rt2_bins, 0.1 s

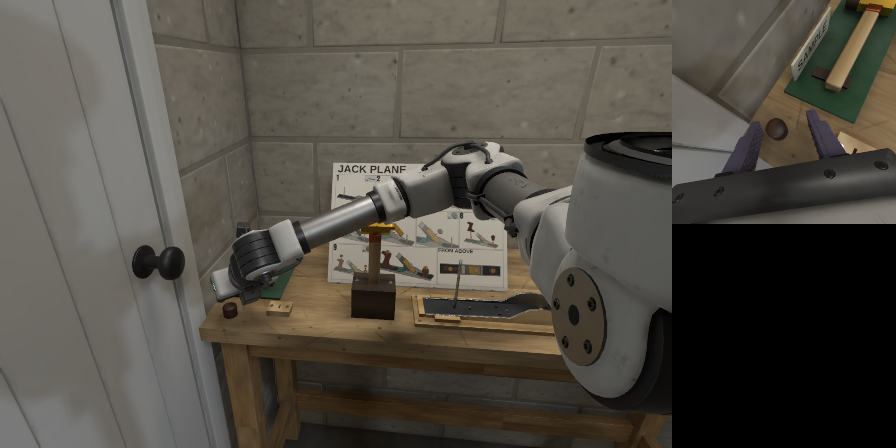R 846 88 879, 72 -2 -70, -3 -100 0, 54. Base. Camera 208 273 1294, 76 -52 -39, -57 -82 -1

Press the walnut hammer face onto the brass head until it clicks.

0 130 134 126 128 128 128 131 128 128 128
